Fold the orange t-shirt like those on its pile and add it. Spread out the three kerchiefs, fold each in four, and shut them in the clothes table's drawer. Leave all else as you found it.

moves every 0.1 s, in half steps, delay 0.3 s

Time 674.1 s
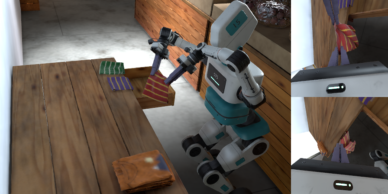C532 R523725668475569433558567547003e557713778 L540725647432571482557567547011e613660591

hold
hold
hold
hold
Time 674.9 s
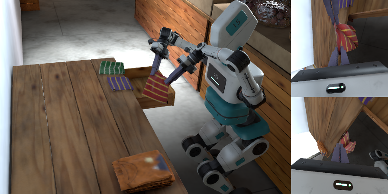C532 R523725668475569433558567547003e557713778 L540725647432571482557567547011e613660591

hold
hold
hold
hold
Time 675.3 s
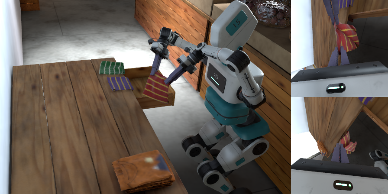C532 R523725668475569433558567547003e557713778 L540725647432571482557567547011e613660591

hold
hold
hold
hold
hold
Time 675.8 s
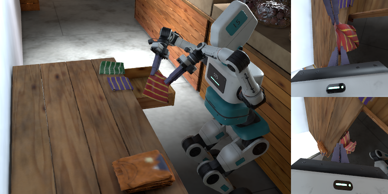C532 R523725668475569433558567547003e557713778 L540725647432571482557567547011e613660591

B500500497
B500500490
B500500481
B500500471
R500500502 L498500502 B500500462
B500500454
R500500502 B500500446
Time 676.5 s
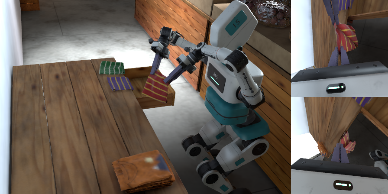C532 R523725673472569434560567545003e562713783 L539725651431571484559567545011e608660593

B500500439
B500500433
R500500502 B500500428
B500500425
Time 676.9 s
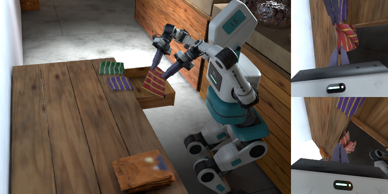C532 R523725689464569438565567537003e575713792 L537725665430571493564567537011e599660598

B500500422
B500500420
B500500420
B500500421
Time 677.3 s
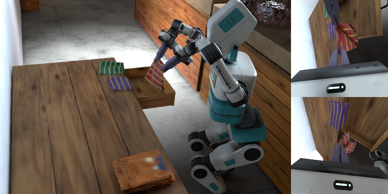C532 R530725719450569448572567520003e610713807 L538725692430571510571567520011e580660614

L502498502502502500500 B500500423
B500500427
L500500500500500500500 B500500431
B500500436
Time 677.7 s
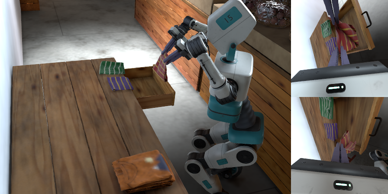C532 R544725746439569462574567502003e642713812 L545725718435571527574567502011e567660632

B500500443
L498500498 B500500450
R498500498 B500500458
B500500467
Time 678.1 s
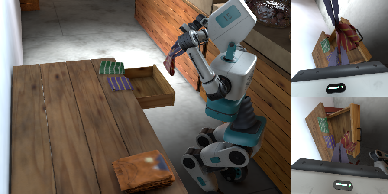C532 R559725763433569474574567488003e664713811 L555725736441571539573567489011e561660645

B500500476
L500500498 B500500485
R498500498 B502500494
B511500500
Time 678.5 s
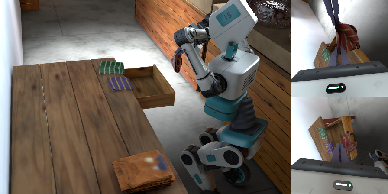C532 R572725775430569483571567478003e683713807 L564725749447571547571567479011e557660658

L498500500 B526500501
B540500500
B547500500
B546500500
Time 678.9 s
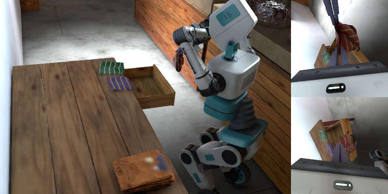C532 R571725777429569485571567477003e680713810 L563725751448570548570567478011e553660662

B538500500
B522500500
B507500502
B499500510
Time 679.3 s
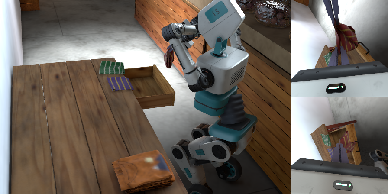C532 R556725790430570485571566477003e665713822 L548725764448571548571567477011e538660674

B499500523
B502500537
R498500498 L498502498 B504501549
R498500498 L498500498500498500500 B504501558
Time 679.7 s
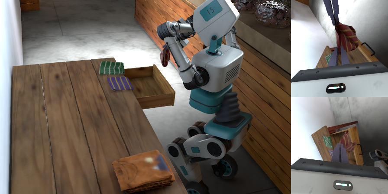C532 R551725791430569483571567479003e660713825 L544725765447571547571567479011e537660672

B505500565
B505500571
B505500574
L500500498 B505500575
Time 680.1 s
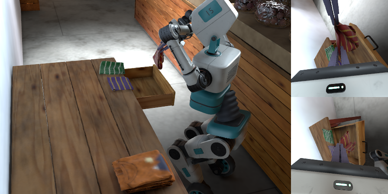C532 R535725778434570472574567490003e635713829 L532725751440571538574567491011e541660658

B505500573
R500500500 B505500569
B505500562
B504501554
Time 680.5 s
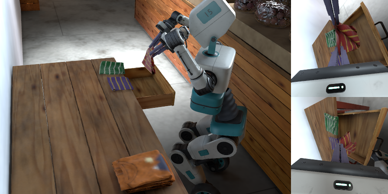C532 R518725760440570460575567505003e610713830 L520725733434571525574567505011e547660645

B503501544
B502500532
L500500502 B501500518
R500500504 L500500504
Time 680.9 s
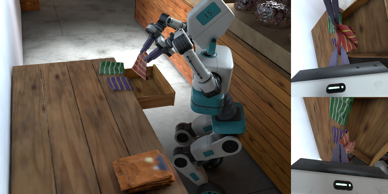C532 R505725737450570448572566520003e578713824 L512725711430571511571567521011e557660629

hold
hold
hold
hold
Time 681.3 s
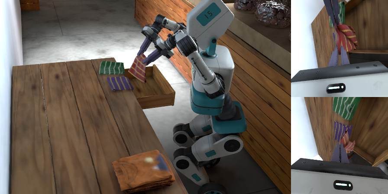C532 R502725732452570446571567523003e574713822 L511725706430571507570567524011e559660628

hold
hold
hold
hold
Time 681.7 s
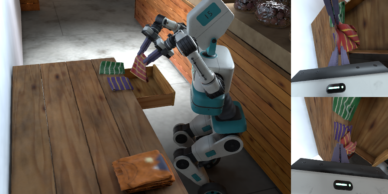C532 R503725732452569446571567523003e574713822 L511725706430571507570567524011e559660628

hold
hold
hold
hold
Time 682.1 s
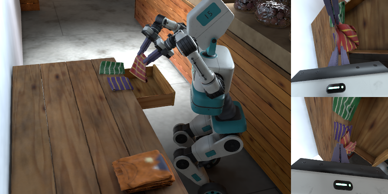C532 R503725732452569446571567523003e574713822 L511725706430571507570567524011e559660628

hold
hold
hold
hold
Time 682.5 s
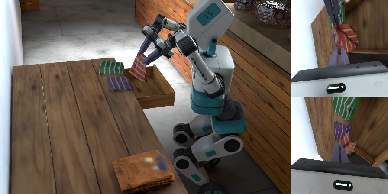C532 R503725732452569446571567523003e574713822 L511725706430571507570567524011e559660628

hold
hold
hold
hold
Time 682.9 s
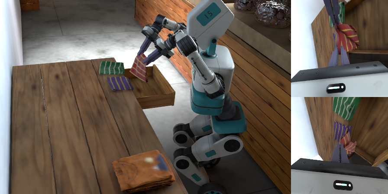C532 R503725732452569446571567523003e574713822 L511725706430571507570567524011e559660628

hold
R519508511503500490500 L519508511503500490500
R538516521508500479500 L536516521508502479500
R542518525510500475500 L542520523510502475500
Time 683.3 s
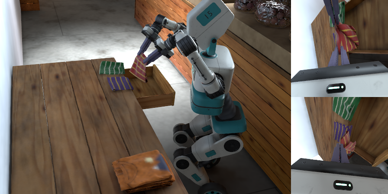C532 R503725732452569446571567523003e574713822 L511725706430571507570567524011e559660628

R540522523510500475500 L540522521508502475500
R538526521510500475500 L538524521508502475500
R536526521510502475500 L536526519510500473500
R533526517510502475500 L531528518510500473500
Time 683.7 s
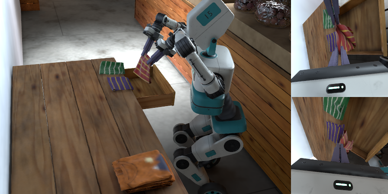C532 R511729737465580451581553527003e574712823 L520729711443581513580553527011e556663628

R531528516510500475500 L529528516508502475500
R527532516510500475500 L527530516508502475500
R527534514510500473500 L527534514510500475500
R525536512510500473500 L525536514510500475500
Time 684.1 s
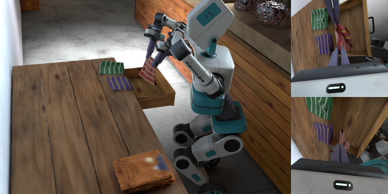C532 R518734740477587457588537529003e574711822 L526735714457589518588537529011e552666628

R523538512508500475500 L523538512510500475500
R523542512508500475500 L523542512510500475500
R523544510510500475500 L521544510508500475500e475534490
R519546509510500475500 L519546509508500475500e475536490
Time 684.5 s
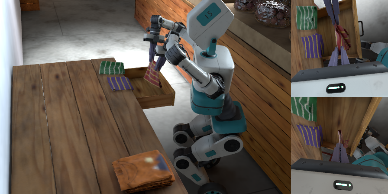C532 R524743744497593464594515531003e570712820 L533743718477594526594515531011e545674626

R515544509508500477500 L517544507510500477500e475542488
R508528505505500486500 L510528503507500485500e485528491
hold
R502500500 L502500500
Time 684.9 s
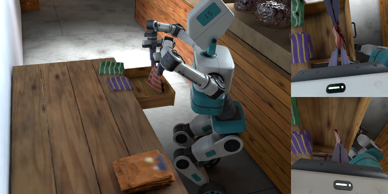C532 R528753746514594470595495531003e567715818 L537753720494594532595495532011e539682623

L500500500
hold
hold
hold
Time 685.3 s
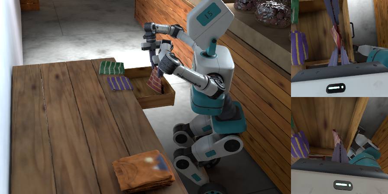C532 R529754746516594471595493531003e566715818 L537754720496594533595493532010e539683623

hold
hold
hold
hold
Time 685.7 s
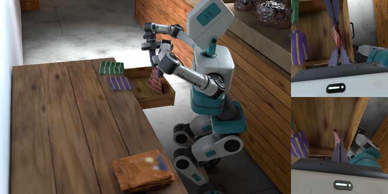C532 R529754746516594471595493531003e566715818 L537754720496594533595493532010e539683623

hold
hold
hold
hold
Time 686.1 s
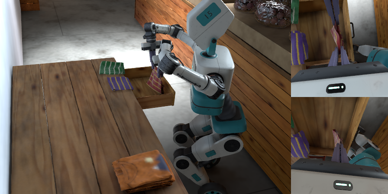C532 R529754746516594471595493531003e566715818 L537754720496594533595493532010e539683623

hold
hold
R500518500502500496500 L500520500500500496500
R500538500503500492500e494508496 L498538500502502494500
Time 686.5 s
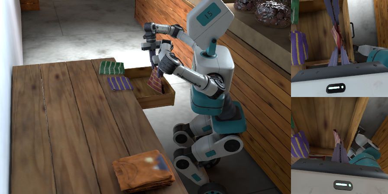C532 R529754746516594471595493531003e566715818 L537754720496594533595493532010e539683623

R496538500503500492500e492506495 L496538500502502494500
R492526499504500494500 L492528499502500494500
R479518494502500496500 L477518494502500494500
R467512489502500496500 L465512489502500496500
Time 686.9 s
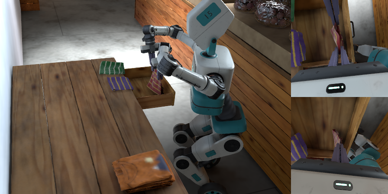C532 R528759746520594472594489531003e565716817 L537759720499594534595490531010e537686623

R461510487 L461510487
R461512487 L461512487
R461514489 L461514487
R463516489498500504500 L463516487498498504500
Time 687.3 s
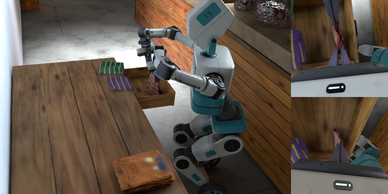C532 R523763744524594474594485531003e561717814 L532763718503594535594486530010e535691621

R465520489499500508500 L463518489498500506500
R467520489499500508500 L467518491498500506500
R479512494 L479512494
hold
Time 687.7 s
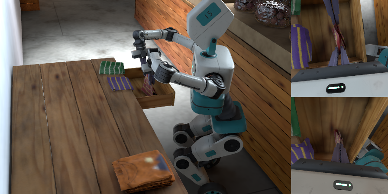C532 R515766742522594473594487531003e556718809 L523766716501594534594488531010e534694619

L500500500
hold
hold
hold
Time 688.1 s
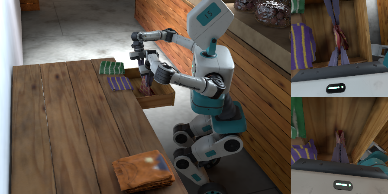C532 R511768741519594473594489531003e554719807 L520768714499594534595490531010e534696618

hold
L502500502
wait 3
R486512495496500506500 L488510495497500508500
R473524490493500515500 L475522490495500516500
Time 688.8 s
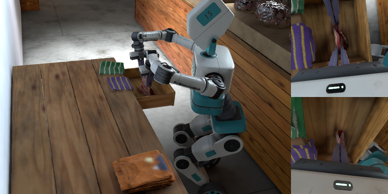C532 R511768741520594473594489531003e554719807 L520768715499594534594490531010e534696618

R471528490493502519500 L471528490495500518500
R473526490494502521500 L473528490495500518500
R475526492491500519500 L475526492494500521500
R477528494491500519500 L477526492494500521500
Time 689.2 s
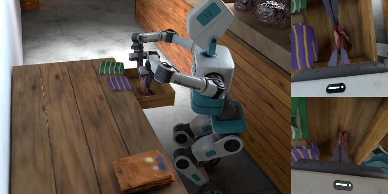C532 R507772739511595470595499531003e555721808 L516772713491595531595499531011e534695619

R480526496494500521500 L479526494494500521500
R481524493494500521500 L481526493493500519500e504486520
R484526495494500521500e522510518 L484524495493500519500
R486526495494500521500 L486524495494500521500
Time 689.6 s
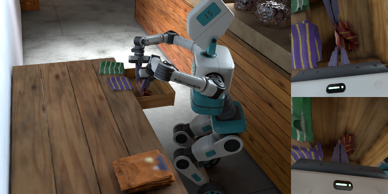C532 R502778737497593464594514531003e559725812 L511778711476593527594515531011e534693622

R488524495494500521500 L488524497494500521500
R490526497493502519500 L490526497494500521500
R490524497493502519500 L490524495494500521500
R492522497493500519500 L492522497495500518500
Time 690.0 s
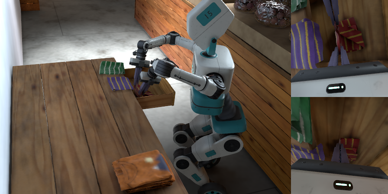C532 R499784736483590460591530530003e563728816 L507784710463590522591530529011e534691627

R496514498 L494514498497500510500
R498504500498500504500
hold
hold
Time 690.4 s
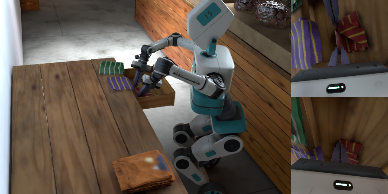C532 R497788736473586456587541528003e567731819 L506788710452586519586542528011e533692632

R500496500500500500517 L500496500500498500510
R500492500502498500524 L498492500500498500517
R500486500 L500486500
R500484500 L500484500
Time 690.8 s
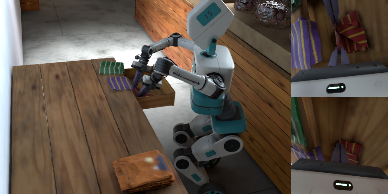C532 R497788736472586456586542528003e568731819 L506788710452586518586542528011e533692633

L502490500
R500496500500500500503 L500494500
R504488502500500498500 L502488502502500498500
R506474502502500496500 L506476504502500496500
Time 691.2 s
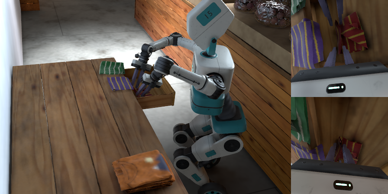C532 R497785736473586457586542529027e568730819 L506785710452586518586542529028e534690632

R512462503502500496500 L514464505502500494503
R516456505504500494500 L516456503502500494500
R519464507509492493500 L514454497
R519476507516484495500 L513452487504502498500e520472470
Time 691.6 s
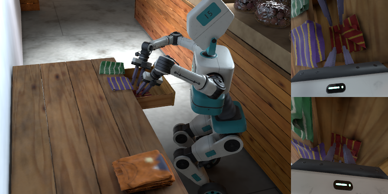C532 R498781736474587457587540529030e567729819 L507782710454587519587540529028e534689631

R519486507520478494500 L514452473504502500500
R520488504522476494500 L517450463
R520492502524476496500 L518454454502500502500
R520494502524474496500 L520458450504502502500
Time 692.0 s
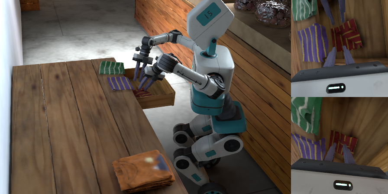C532 R503774738482592464585533542030e564724817 L510770707456587522588538529031e539682623

R518498503522474496500 L518462452504502500500
R516500501518474497500 L516466455
R516504499516472497500 L515470457502500500500
R518506495514470497500 L512474455
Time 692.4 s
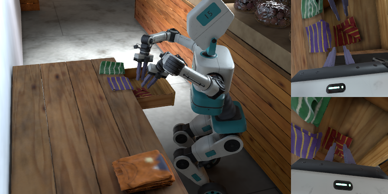C532 R506773738490597476577523560030e560721813 L514761698455586524588538529031e544680612

R517510493514468497500e482490481 L512476455500500500500e534500449
R517514493514468499500 L513476457500502500500e536502449
R517516493512470499500 L512480455502502500500e536510447
R517520491512470497500 L510484455
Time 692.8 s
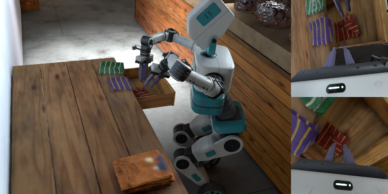C532 R511774737496599488560512579030e555719808 L518754687455585526588538530031e553680597

R517522489514470497500 L508486453
R515524489512472497500 L509490457500500500500
R509516493508482499500 L506494473
L501498492500500500500
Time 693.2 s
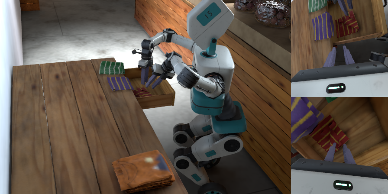C532 R514778735499600497540503592030e551718803 L520750677455585527588537529031e561683585

hold
hold
hold
hold
